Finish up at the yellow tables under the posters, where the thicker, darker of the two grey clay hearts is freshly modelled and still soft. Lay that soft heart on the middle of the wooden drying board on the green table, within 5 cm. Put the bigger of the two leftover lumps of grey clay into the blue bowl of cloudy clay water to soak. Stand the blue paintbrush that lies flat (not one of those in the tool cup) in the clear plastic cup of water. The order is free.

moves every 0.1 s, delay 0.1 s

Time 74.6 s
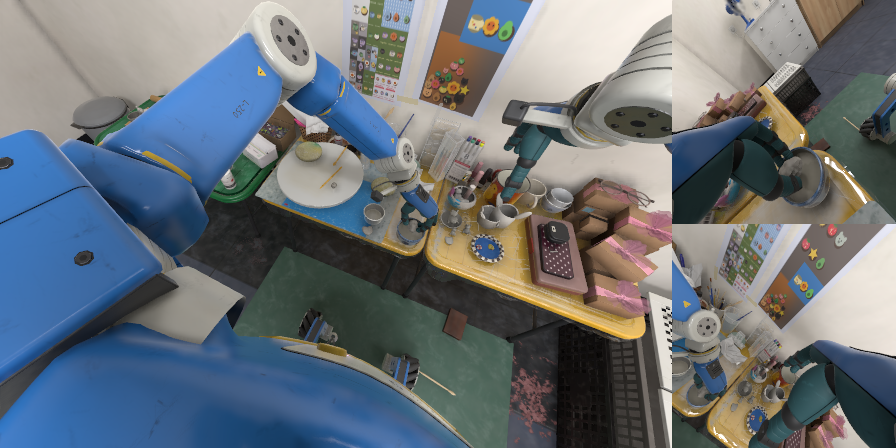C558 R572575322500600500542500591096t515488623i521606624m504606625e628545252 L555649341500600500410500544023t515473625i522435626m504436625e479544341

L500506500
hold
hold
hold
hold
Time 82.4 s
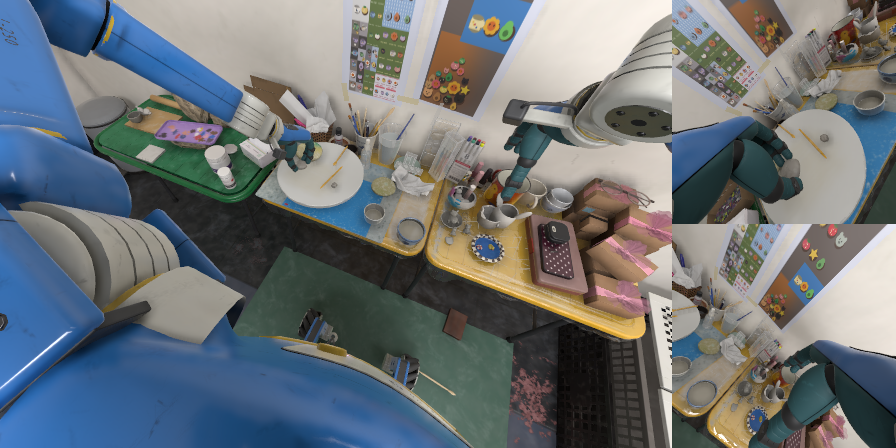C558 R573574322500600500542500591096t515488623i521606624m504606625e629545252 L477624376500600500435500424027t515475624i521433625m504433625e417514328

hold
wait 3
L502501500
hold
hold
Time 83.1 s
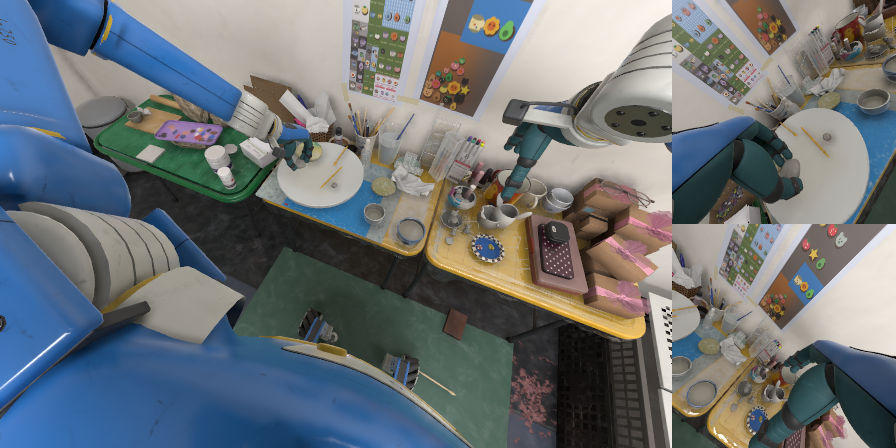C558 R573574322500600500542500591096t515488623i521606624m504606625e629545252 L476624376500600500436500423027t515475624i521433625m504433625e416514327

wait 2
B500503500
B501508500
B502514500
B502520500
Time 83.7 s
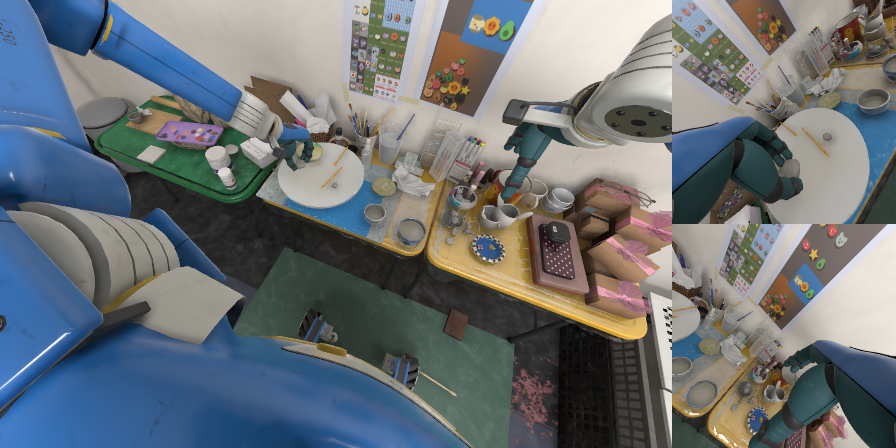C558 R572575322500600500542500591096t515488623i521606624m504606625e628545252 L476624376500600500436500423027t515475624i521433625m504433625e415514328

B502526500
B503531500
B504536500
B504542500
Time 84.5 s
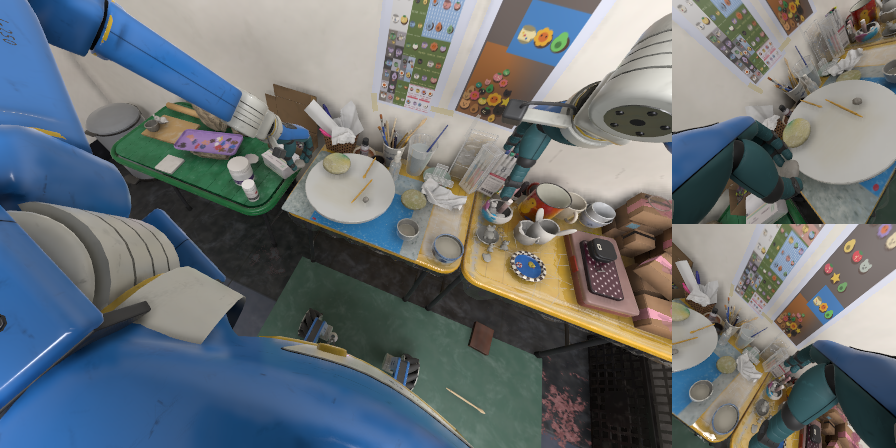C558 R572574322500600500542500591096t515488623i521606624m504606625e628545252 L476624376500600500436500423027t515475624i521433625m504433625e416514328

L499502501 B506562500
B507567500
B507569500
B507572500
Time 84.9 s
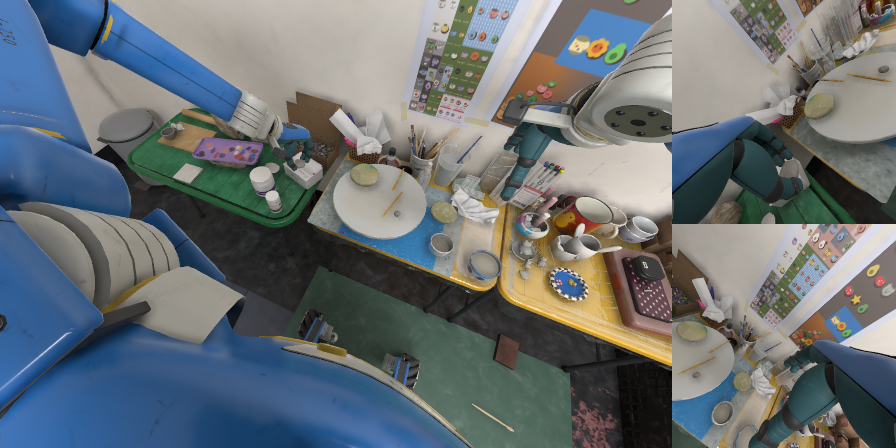C558 R572575322500600500542500591096t515488623i521606624m504606625e628545252 L476624376500600500436500423027t515475624i521433625m504433625e416514328

B507573500
B507576501
B508577501
B508578501
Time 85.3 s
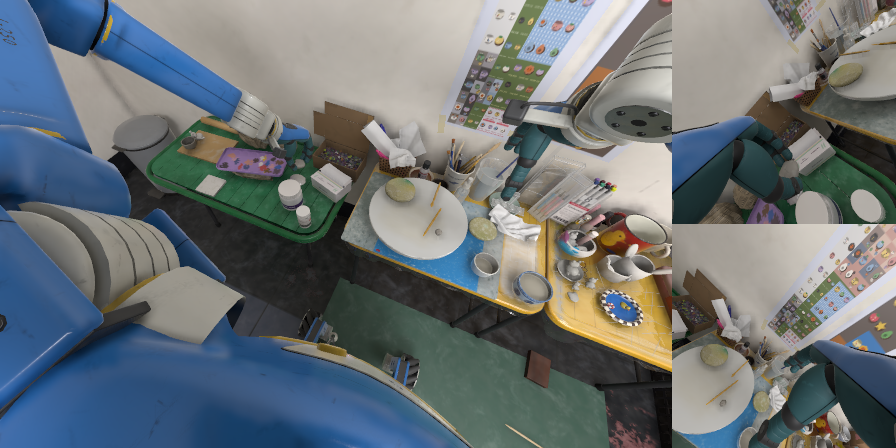C558 R572575322500600500542500591096t515488623i521606624m504606625e629545251 L476624376500600499436500423027t515475624i521433625m504433625e416514327

B508576500
B507576500
B508576500
B508575500
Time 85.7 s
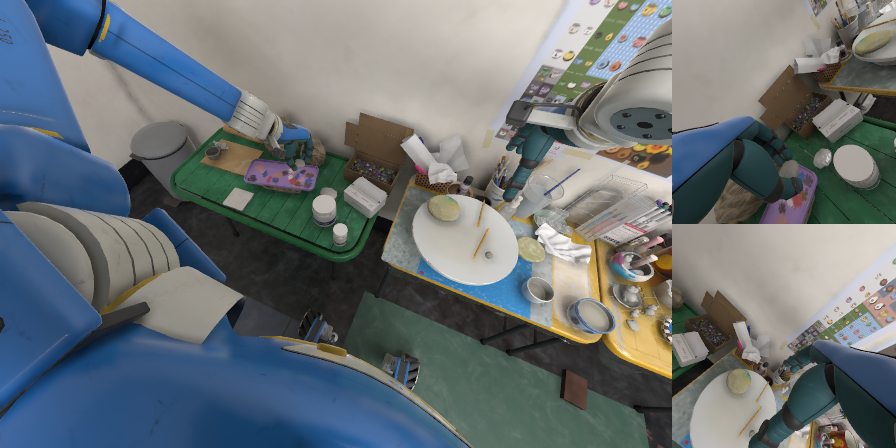C558 R573574321500600500542500591096t515488623i521606624m504606625e626544251 L477624375500600500436500423027t515475624i521433625m504433625e413514328

B508575500
B507572500
B506569501
B506566501
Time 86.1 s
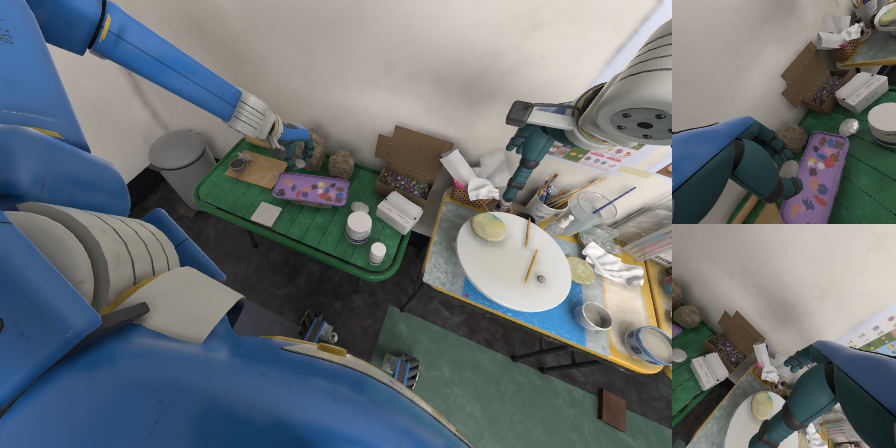C558 R573574321500600500542500591096t515488623i521606624m504606625e630544249 L477624375500600499436500423027t515475624i521433625m504433625e417514326

B506564500
B506559500
B506555500
B505551500
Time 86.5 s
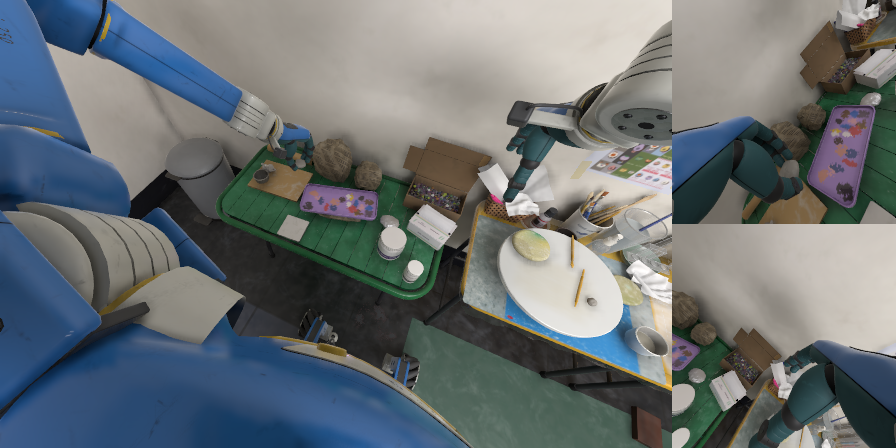C558 R573574321500600500542500591096t515488623i521606624m504606625e630544249 L477624375500600499436500423027t515475624i521433625m504433625e417514326

B505546500
B504542500
B504536500
B503531500
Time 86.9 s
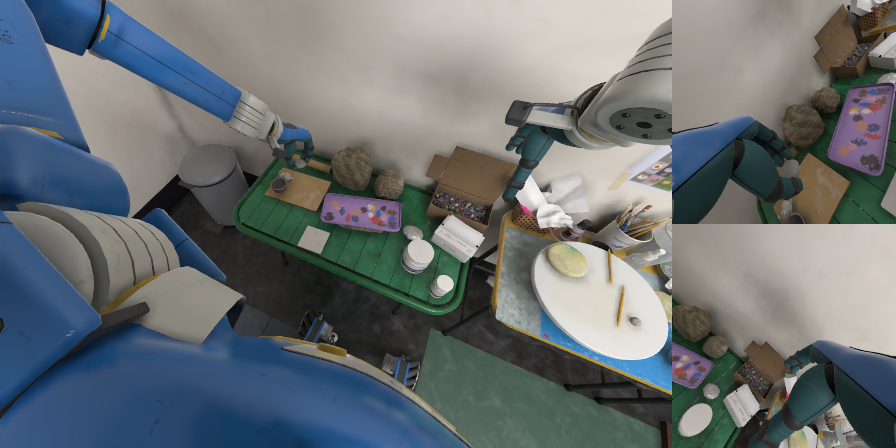C558 R572575321500600500542500591096t515488623i521606624m504606625e628544249 L476624375500600499436499423027t515475624i521433625m504433625e415513325

B503526501
B502520501
B501514500
B500508500
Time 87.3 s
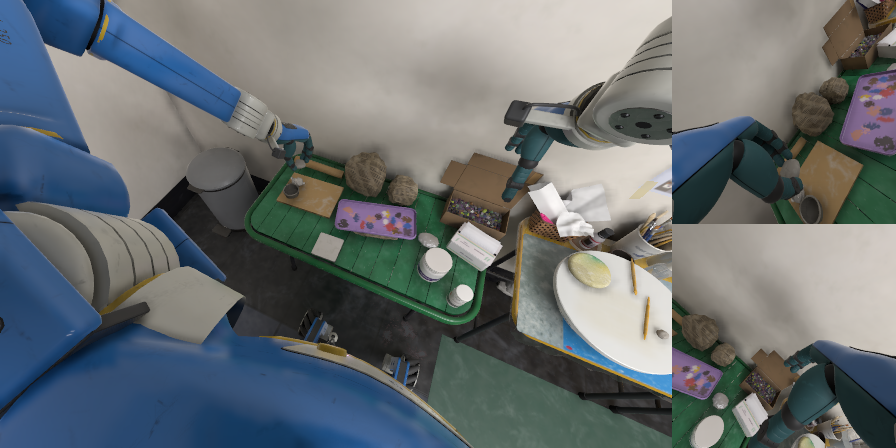C558 R572575321500600500542500591096t515488623i521606624m504606625e629544249 L476624375500600499436500423027t515475624i521433625m504433625e416513325

hold
hold
hold
hold
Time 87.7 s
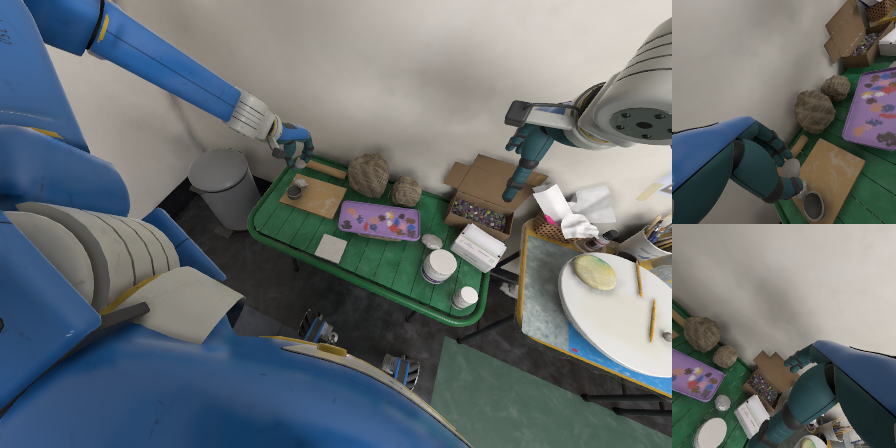C558 R572574321500600500542500591096t515488623i521606624m504606625e629544249 L476624375500600499436500423027t515475624i521433625m504433625e415513325

hold
L503510504
L507521509e501527512
L510534514e504540517
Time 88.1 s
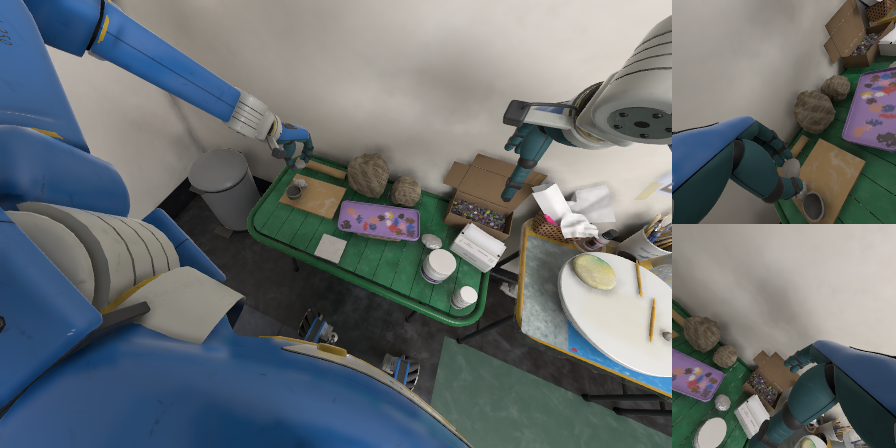C558 R572574321500600500542500591096t515488623i521606624m504606625e628544250 L476625376500600500436500423027t515475624i521433625m504433625e415514326

L511540517e508544518
L512545517e515545519
L513547516e518547518
L510546513e515545513
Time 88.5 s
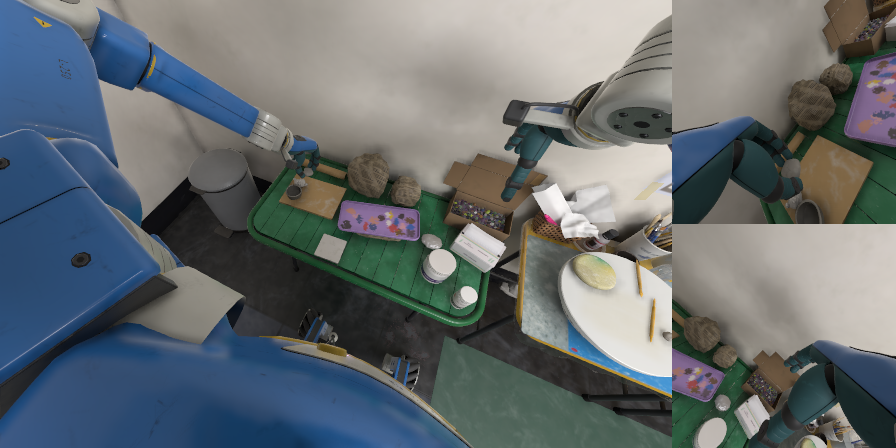C558 R572574321500600500542500591096t515488623i521606624m504606625e628544250 L480640381500600499436499423027t515475624i521433625m504433625e418530333

L508543510e511544509
L504537505e507539504
L502527502e505530502
L500515500e502516500
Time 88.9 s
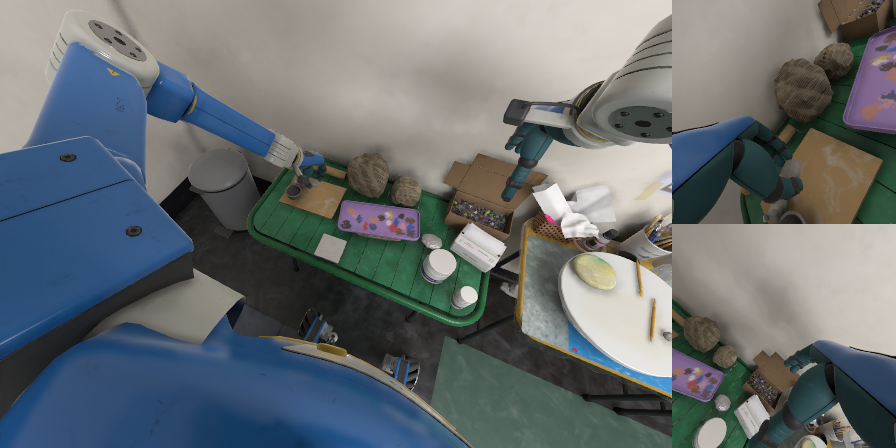C558 R572574321500600500542500591096t515488623i521606624m504606625e628544250 L484657386500600499436499423027t515475624i521433625m504433625e423546337

Le501507500
L500499499501500500500
hold
hold
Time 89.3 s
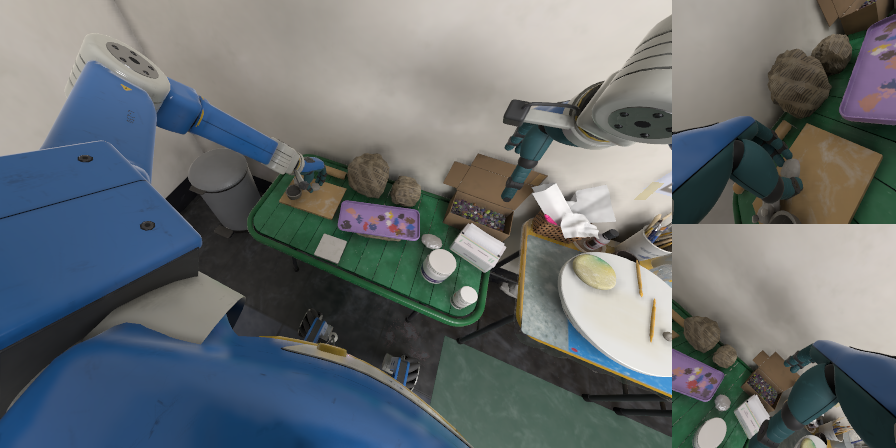C558 R572574321500600500542500591096t515488623i521606624m504606625e628544250 L484661386500600500436500423027t515475624i521433625m504433625e424550337

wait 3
L500497498
L499496498
hold
hold
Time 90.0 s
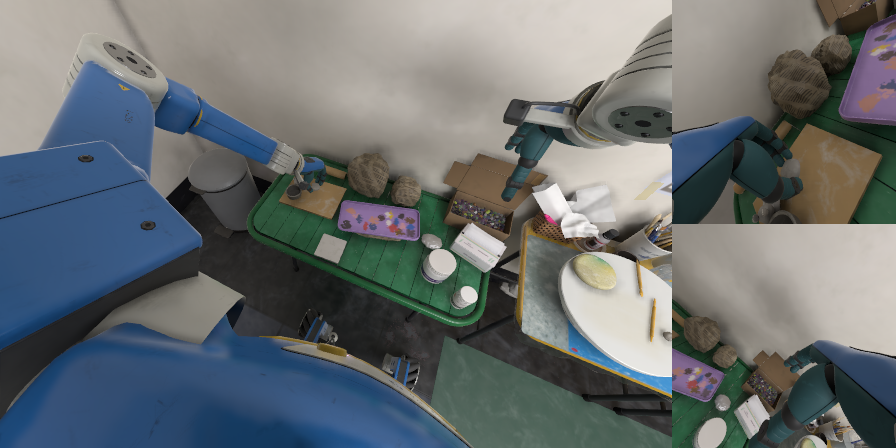C558 R572574321500600500542500591096t515488623i521606624m504606625e628544250 L483661386500600500436500423027t515475624i521433625m504433625e423550336

L500498499
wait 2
L500505500
L501513500
L501520499
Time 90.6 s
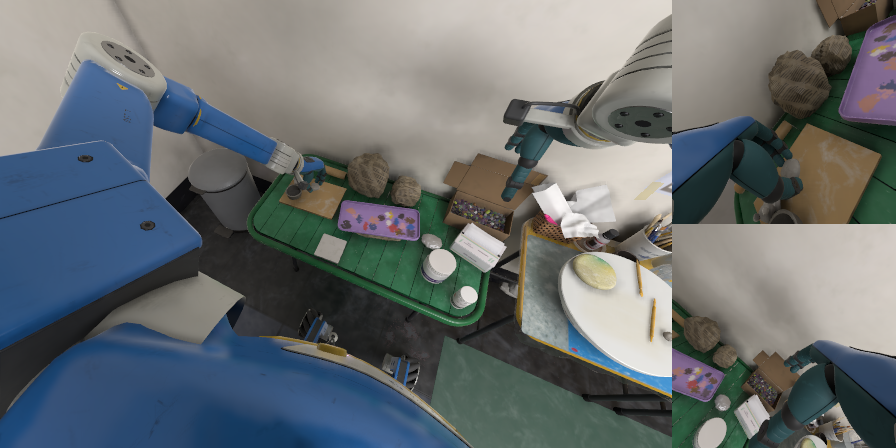C558 R572574321500600500542500591096t515488623i521606624m504606625e628544250 L483661386500600500436500423027t515475624i521433625m504433625e423550336

L502520500
L501518500
L501513500
L500507499
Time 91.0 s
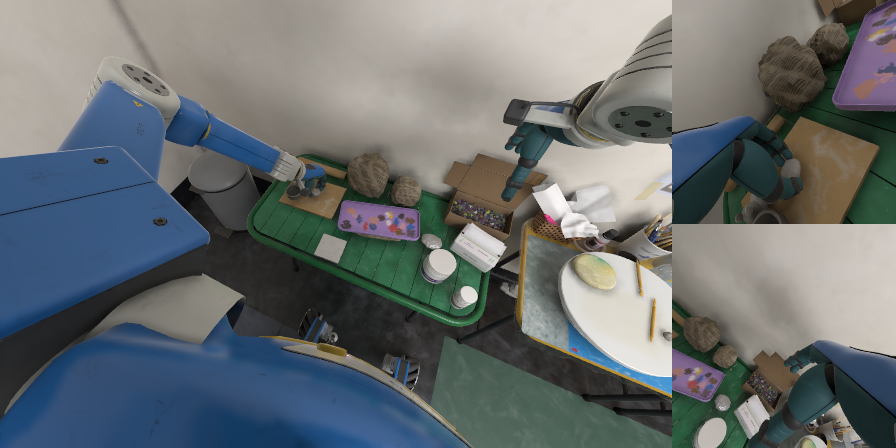C558 R572574321500600500542500591096t515488623i521606624m504606625e628544250 L484669386500600500436500423027t515475624i521433625m504433625e424558336

hold
hold
hold
Lt500499500i500499500m500498500
Lt500505500i500494500m500494500
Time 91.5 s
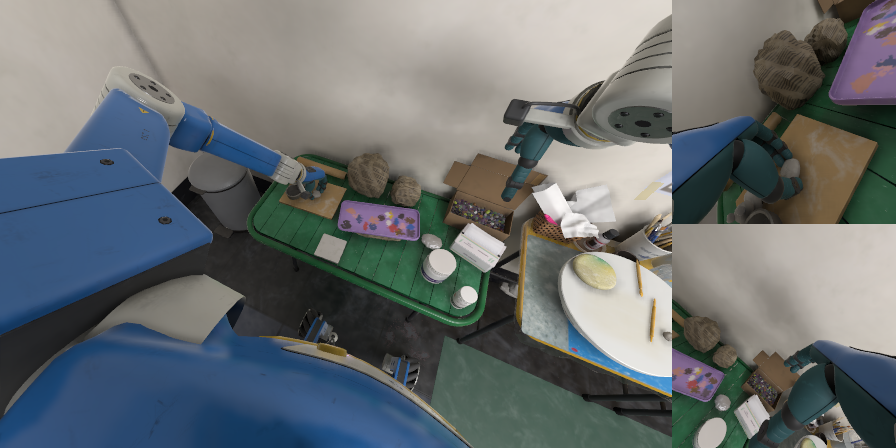C558 R572574321500600500542500591096t515488623i521606624m504606625e628544250 L484671386500600500436500423027t515475624i521433625m504433625e425560336

Lt500509500i500490500m500490500
Lt500509500i500491500m500491500
Li500494500
hold
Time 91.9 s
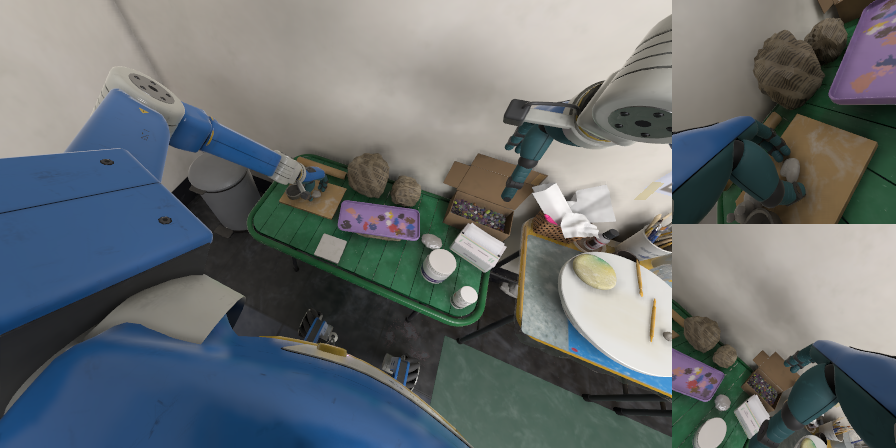C558 R572574321500600500542500591096t515488623i521606624m504606625e628544250 L484671386500600500436500423045t515483624i521423625m504423625e425560336

hold
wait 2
L500486500t500509500i500491500m500491500
L500472499t500520500i500479500m500480500
L500458497t501523500i500477500m500477501e495461502
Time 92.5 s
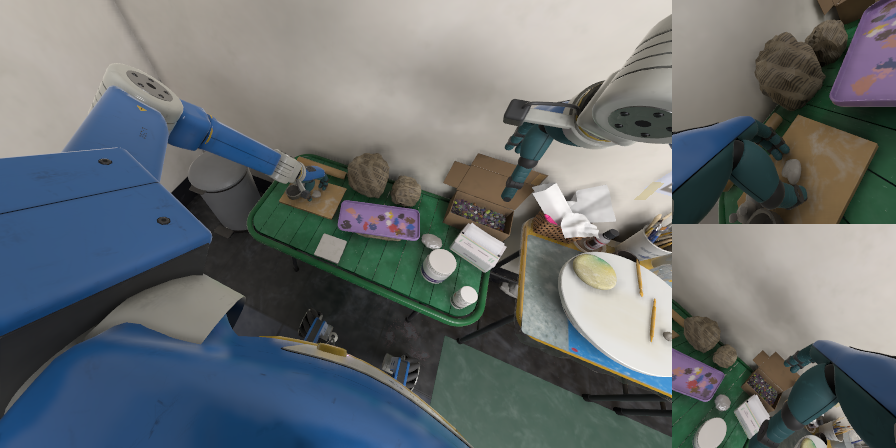C558 R572574321500600500542500591096t515488623i521606624m504606625e628544250 L484669386500600500436500423056t515489625i521417626m504417625e424559336

L501451492i500484499m500480500e494456501
L501448485t500511498i500493499e492452497
L501451477i500496499
L501457470
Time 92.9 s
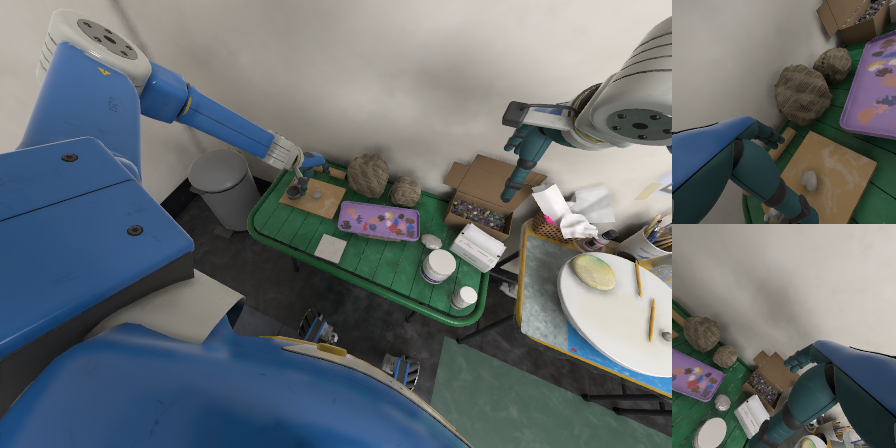C558 R572575321500600500542500591096t515488623i521606624m504606625e628544250 L484652382500600500436500423096t515510624i521396625m504394626e421544336

L502463467
L502472469
L502479475
L501488485
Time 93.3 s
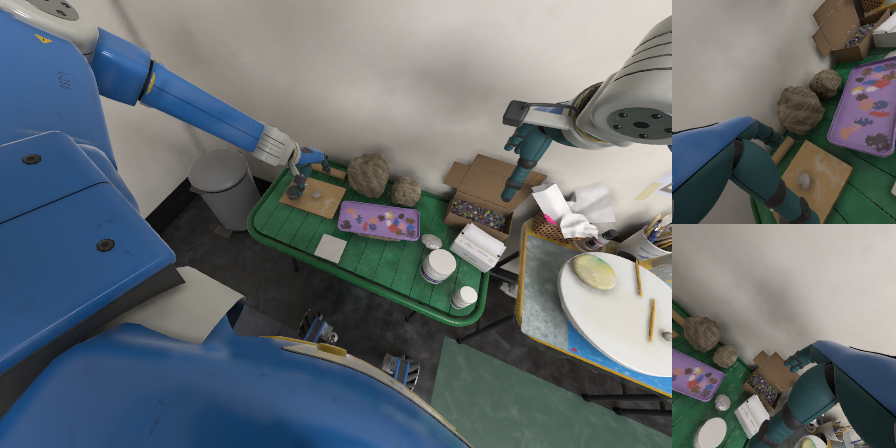C558 R572575321500600500542500591096t515488623i521606624m504606625e628544250 L485639371500600500436500423096t515512623i522395624m504394626e415532331

hold
hold
hold
hold
